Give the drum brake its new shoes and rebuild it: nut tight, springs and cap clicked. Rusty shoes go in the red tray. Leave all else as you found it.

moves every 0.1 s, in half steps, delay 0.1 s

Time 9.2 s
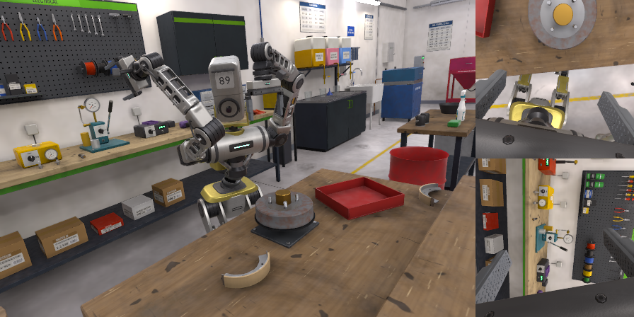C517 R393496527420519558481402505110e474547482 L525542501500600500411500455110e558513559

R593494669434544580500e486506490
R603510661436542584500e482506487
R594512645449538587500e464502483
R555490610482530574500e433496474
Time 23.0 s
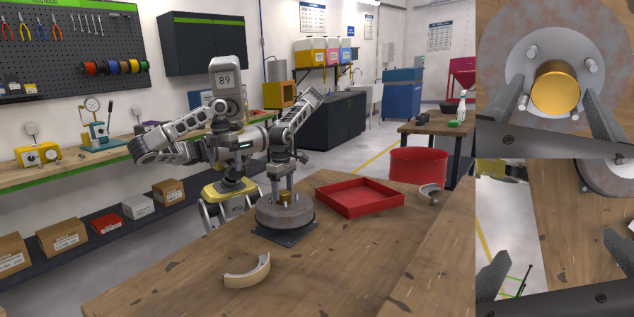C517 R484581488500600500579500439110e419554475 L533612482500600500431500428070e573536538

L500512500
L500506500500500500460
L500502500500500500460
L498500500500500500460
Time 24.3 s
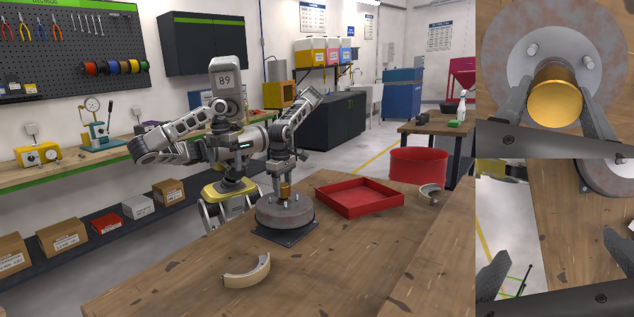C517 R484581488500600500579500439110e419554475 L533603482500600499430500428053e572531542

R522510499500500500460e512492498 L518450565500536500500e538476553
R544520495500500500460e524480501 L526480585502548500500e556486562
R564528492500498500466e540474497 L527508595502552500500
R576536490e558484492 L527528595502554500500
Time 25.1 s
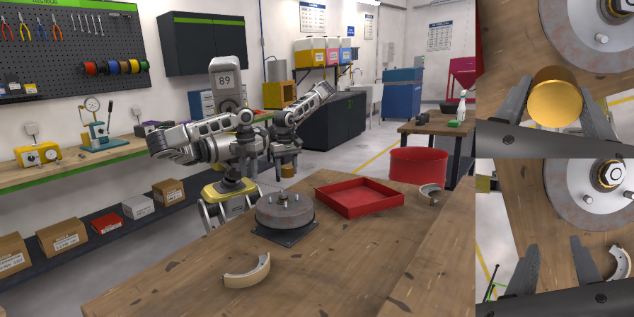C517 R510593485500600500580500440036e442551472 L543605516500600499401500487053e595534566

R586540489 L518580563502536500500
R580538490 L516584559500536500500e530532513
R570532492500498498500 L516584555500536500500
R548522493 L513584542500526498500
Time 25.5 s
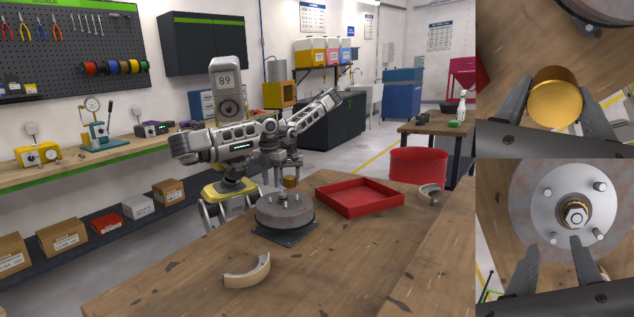C517 R528601483500600500580500440036e458554473 L547623530500600499401500516053e603542569

R530514497 L507582528500512500500e517548478
R514506498 L502564514e517552478
L502542504e510538484
L502526500
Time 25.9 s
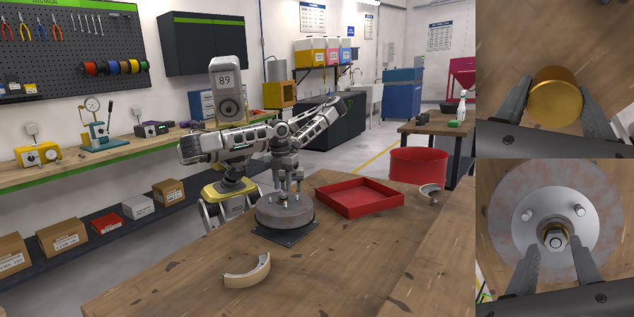C517 R534604482500600500580500440036e462555473 L548639535499600500403499525053e606551564

L500516500
L500508500
hold
hold
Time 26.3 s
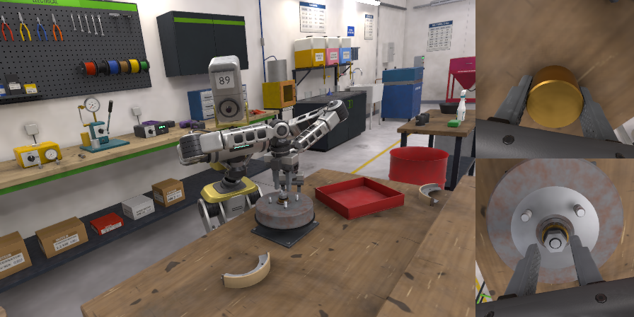C517 R533604482501600500580500440036e462555473 L548642535500600500403500524053e606553563

L500500500
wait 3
R500494500500496500500 L500500500500500500521
R498490500500488502500
R498492498500470502500
R498500496500454500500 L500498500
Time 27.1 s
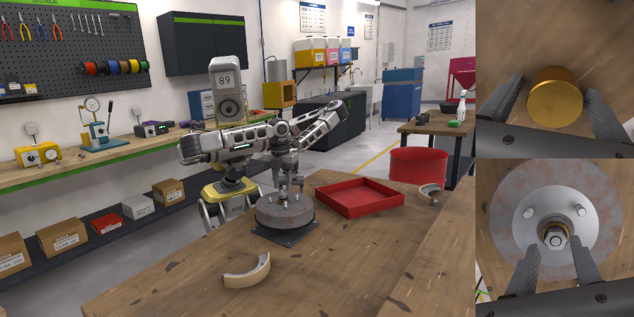C517 R533603482500600500586500450036e462555474 L548642535500600499403500524074e606553563

R498518496500454500500 L500490500
R498532498500464502500 L500476500
R500532498498480500500 L502450500
R500528500 L508426500
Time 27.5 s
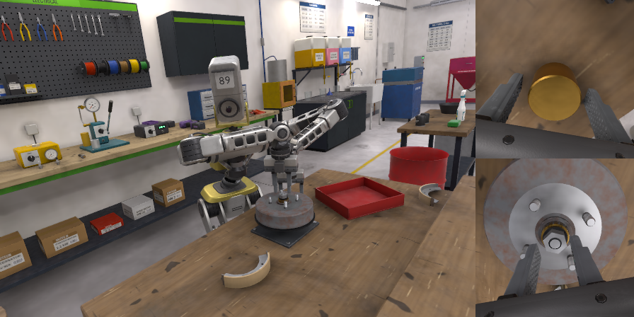C517 R533608482500600500597500475036e462559472 L549636535500600499403500524074e606550567

R498516500500498500500 L518412499
R500506500500500500464 L530408497500498500500
R502502500 L544412497500486500500e506484574
L556420496502474500500
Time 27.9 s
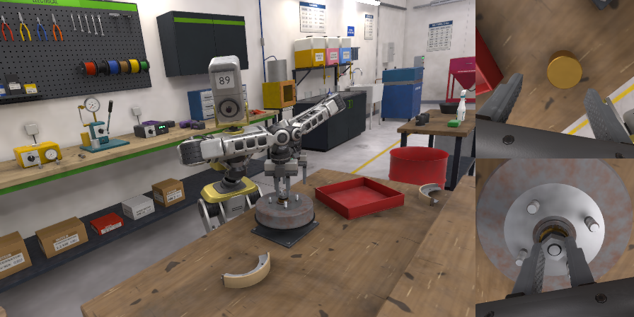C517 R533610481500600500597500475025e462560472 L555616535500600499402500520074e608545582

L564432494502470500500
R500502502500492502500 L564448494500472500460
R500502502500454502500 L550466495500480498460
R500502502500412500500 L532480499500488498468
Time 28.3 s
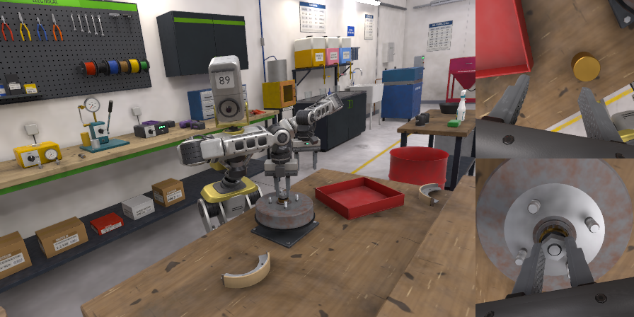C517 R533610481500600500599500489025e462560472 L568604534499600499400499501034e610548593

R498500502500392502500 L514492498
R498500502500388502500
R498500502500388502500 L500500500
R498500502500388502500
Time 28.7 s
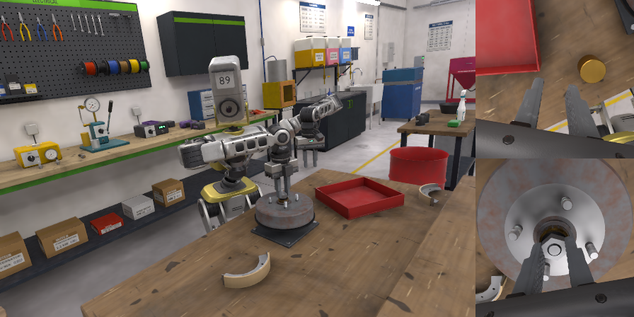C517 R533610482500600500576500565025e462563471 L570603534500600499400500498027e610548594

R498500500500388502500
R496500500500388502500
R496500500500390502500
R496500500500390502500
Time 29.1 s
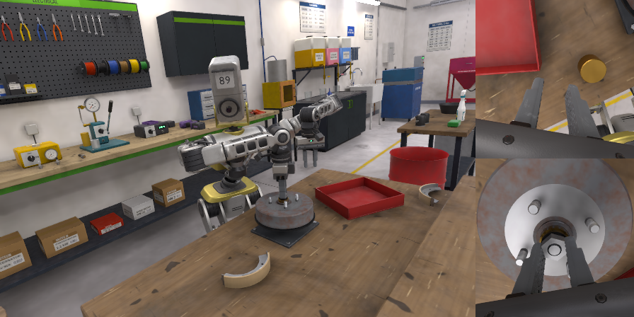C517 R533610482500600500503500600025e463565471 L570603534500600499400500498027e610548594

R496500500500388502500
R496500498498388502500
R496500498498388502500
R496500498498388502500
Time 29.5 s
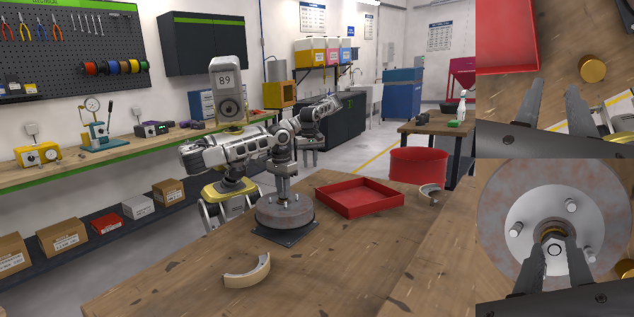C517 R533610482500600501427499569025e463567471 L570603534500600499400500498027e610548594

R496500498498390500500
R498500496498390500500
R498500496498388500500
R498500496498388500500
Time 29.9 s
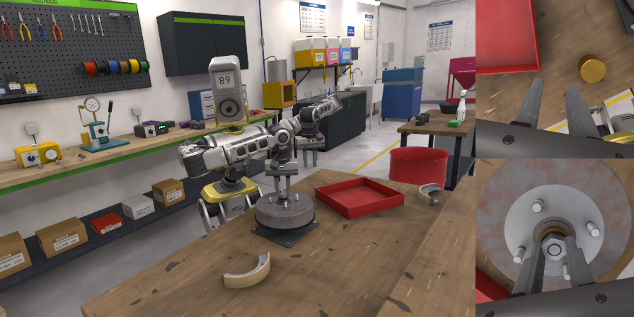C517 R533610482500600501400500492025e463569471 L569603534500600499400500498027e610548594

R498500496498390500500
R500500496498390500500e498496500
R500500496498390500500e496480502
R500500496500390500500
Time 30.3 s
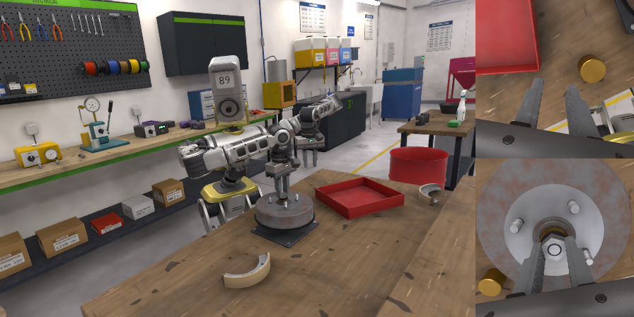C517 R533610482499600500439500421025e463568471 L569603534500600499400500498027e610548594

R500500498500390500500
R500500498498396500500
R500500498500432500500
R502500498500474500500
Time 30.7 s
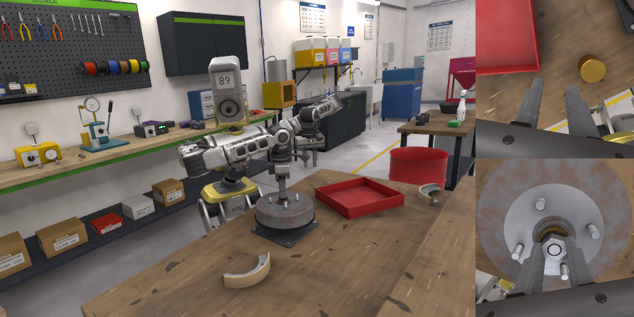C517 R533610482499600500504500400025e463569471 L570603534500600499400500498027e610548594

hold
hold
R500500498500500498511
hold
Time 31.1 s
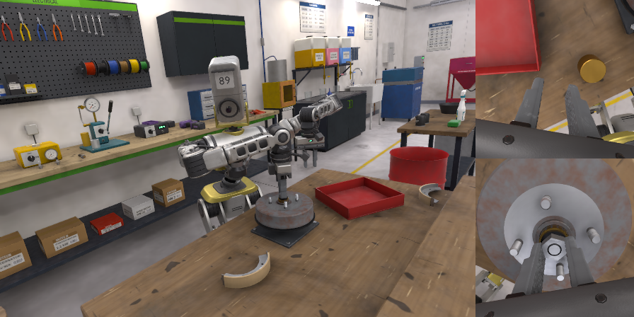C517 R533610482500600500507500400030e463569471 L570603534500600499400500498027e610548594

hold
hold
R502500502500508500500
R500500502500548500500
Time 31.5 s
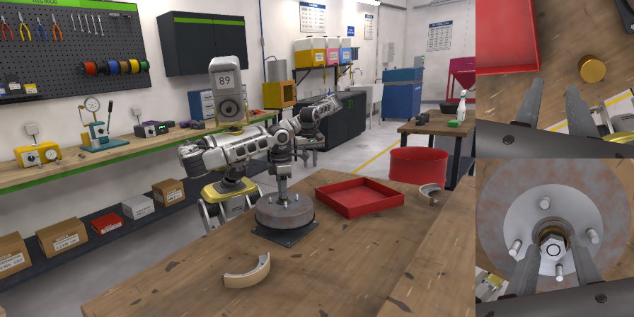C517 R533610482500600500505500400036e463569471 L570603534500600499400500498027e610548594

R500500500500592500500
R500500498500612500500
R500500500500614500500e500484502
R500500502500614500500
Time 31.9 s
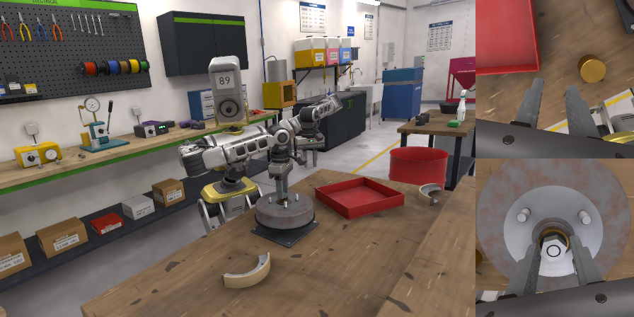C517 R533610482500600500434500425036e463567471 L570603534500600499400500498027e610548594

R500500500500616500500
R500502500500616500500
R500500500500616500500
R500500500500614500500
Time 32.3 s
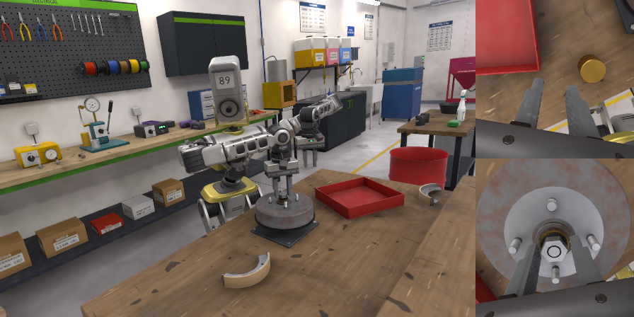C517 R533610482499600500400499503036e463565471 L570603534500600499400500498027e610548594

R500500500500614500500
R500500500500616498500
R500500500500616498500e496484502
R500500500500614500500
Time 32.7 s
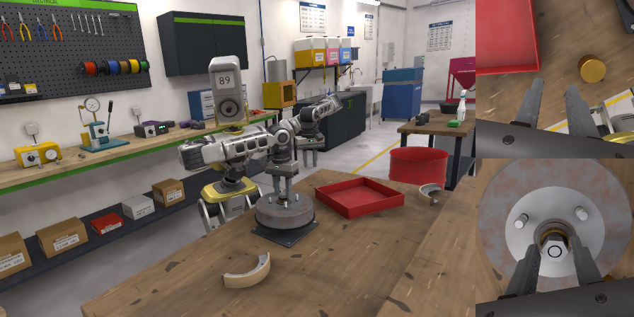C517 R533610482500600500438500578036e462563471 L570603534500600499400500498027e610548594

R500498500500614500500
R500500500500616500500
R500500500500616500500
R500500500500616500500
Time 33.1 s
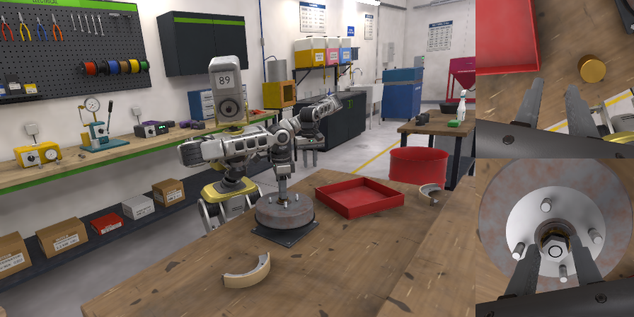C517 R533610482500600500520500598036e462560472 L569603534500600499400500498027e610548594

R500500500500614500500
R500500500500614500500e498478506
R500500500498616500500
R500500500498616500500
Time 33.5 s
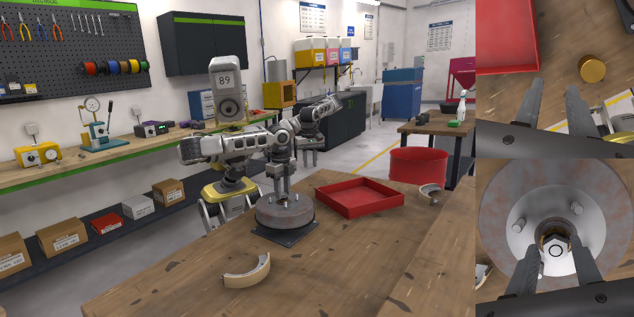C517 R533610482500600500588500548036e462556473 L570603534500600499400500498027e610548594

R500500500500614500500
R500500500500614500500
R500500500500608500500
R500500500500570500500
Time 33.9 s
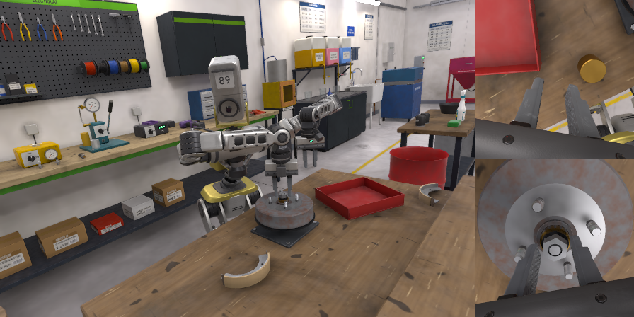C517 R533610482499600500594501466036e462552474 L570603534500600499400500498027e610548594

R500500500500528500464
R500500500
hold
hold
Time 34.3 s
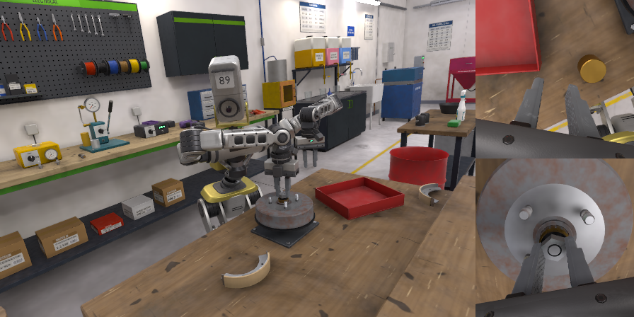C517 R533610482499600500589501455025e462552475 L570603534500600499400500498027e610548594

R500500500500492500500
R500500500500452500500
R500500500500408500500
R500500500500388500500
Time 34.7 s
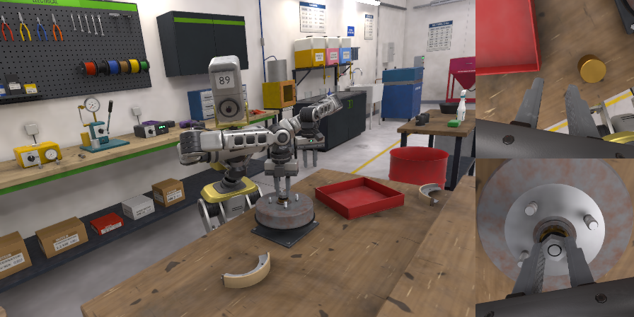C517 R533610482499600500599501489025e462554474 L570603534500600499400500498027e610548594

R498500500500386500500
R498500500500386500500
R498500500500384500500
R498500500500384502500
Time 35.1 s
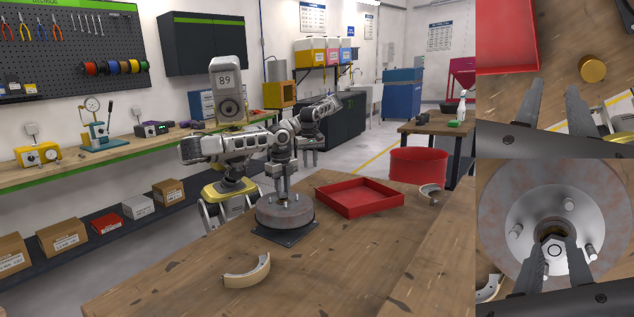C517 R533610482500600500573500569025e462558472 L570603534500600499400500498027e610548594

R498500500500386502500
R498500500500386502500
R498500500500384502500e500508498
R498500500500384502500
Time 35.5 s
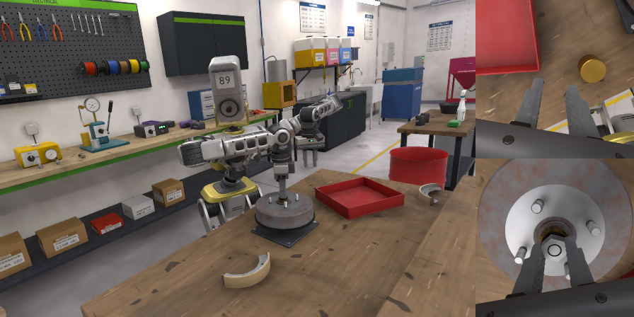C517 R533610482500600500494500600025e462561472 L570603534500600499400500498027e610548594

R496500500500386502500
R498500498500386502500
R498500498500384502500
R498500498500384502500
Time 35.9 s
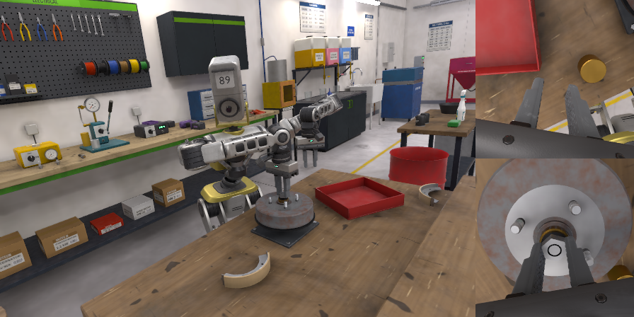C517 R533610482500600500420500560025e462564471 L570603534500600499400500498027e610548594

R498500498498386502500
R498500498498386502500
R498500498500384502500
R498500498500384500500
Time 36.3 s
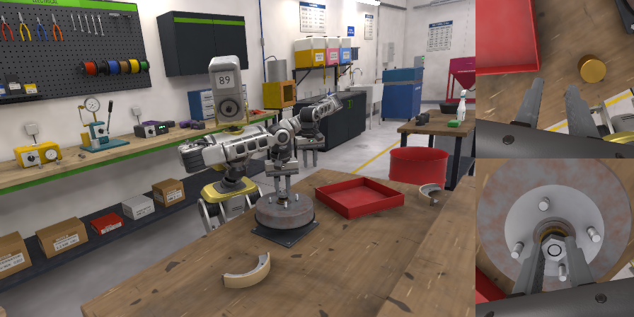C517 R533610482500600501406500467025e463566471 L570603534500600499400500498027e610548594

R498500498498384500500
R500500498498386500500
R500500498500386500500
R500500498500384500500
